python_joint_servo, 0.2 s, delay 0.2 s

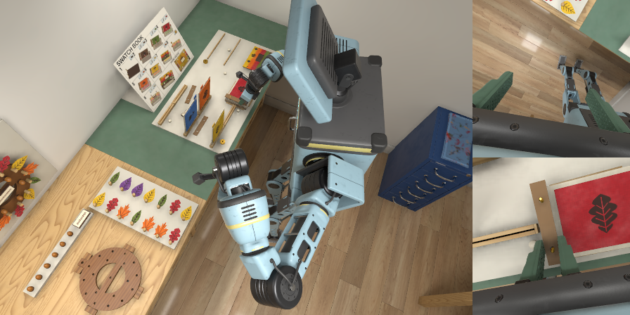R joints 13 60 -36 132 31 -84 -110, 312 -318 859, 30 -9 -95, -27 -96 1, 21. L joints 124 71 -81 128 118 -110 62, 283 319 1229, 0 0 -100, 0 -100 0, 110. Torso joints 513. Base. Camera 260 647 2120, 2 -46 -89, -98 -16 6
right.servo_j([0.231, 1.047, -0.634, 2.306, 0.537, -1.468, -1.923])
right.gripper.move(0.021)
left.servo_j([2.161, 1.246, -1.408, 2.229, 2.066, -1.926, 1.086])
left.gripper.move(0.110)
torso.move(0.513)
base.move(0.000, 0.000, 0.000)

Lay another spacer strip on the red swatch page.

right.servo_j([0.227, 1.042, -0.639, 2.301, 0.531, -1.463, -1.922])
right.gripper.move(0.000)
left.servo_j([2.160, 1.246, -1.408, 2.228, 2.065, -1.926, 1.085])
